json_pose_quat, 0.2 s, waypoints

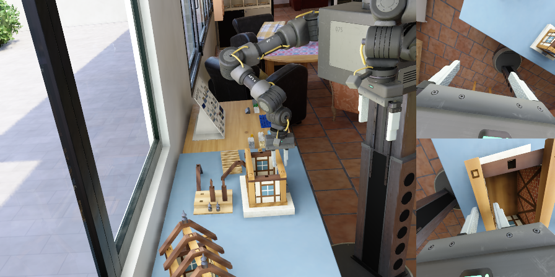R 360 -124 174, 0 0 -100, 88 -47 0, 34. L 442 400 540, 0 0 -100, -26 -97 0, 110. Base. Camera 1201 1052 978, -38 -82 -42, -89 45 -10
{"right": {"position": [0.360, -0.124, 0.174], "rotation": [0.002, -0.857, -0.515, -0.002], "gripper": 0.034}, "left": {"position": [0.442, 0.400, 0.540], "rotation": [0.002, 0.991, -0.130, -0.001], "gripper": 0.110}, "base": [0.000, 0.000, 0.000]}

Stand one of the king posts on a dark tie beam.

{"right": {"position": [0.361, -0.125, 0.191]}}
